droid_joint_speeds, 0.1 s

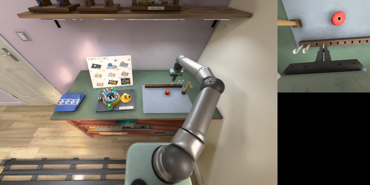R joints 42 70 63 61 -59 78 -172, 687 -188 101, -1 0 -100, -3 100 0, 4. Torso joints 517. Base. Head 0 50. Camera 10 150 724, 64 0 -77, 0 -100 0

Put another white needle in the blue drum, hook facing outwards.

[0.00, -0.07, 0.02, -0.02, 0.05, 0.07, -0.02, 1.00, 0.001, 0.000, 0.000, 0.00, 0.00, 0.00]
